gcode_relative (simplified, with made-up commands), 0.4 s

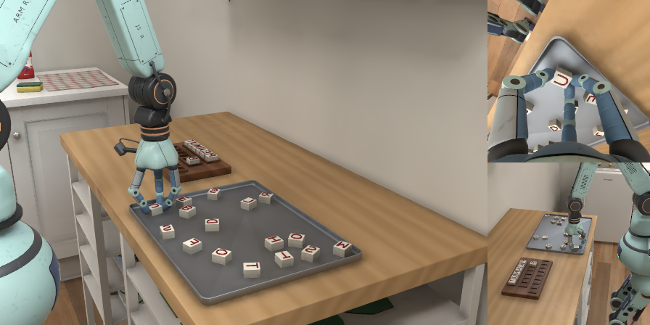R 335 93 904, 0 0 -100, 98 19 0, 21, tips 0 -34 147, 9 6 147, -8 7 147. Base. Camera 1 -952 1377, 43 84 -33, 89 -46 -1

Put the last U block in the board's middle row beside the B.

G91 G1 X0.0 Y0.0 Z4.0 A0.0 B0.0 C0.0 S5.6
M100 (middle) -0.3 -1.2 -0.2
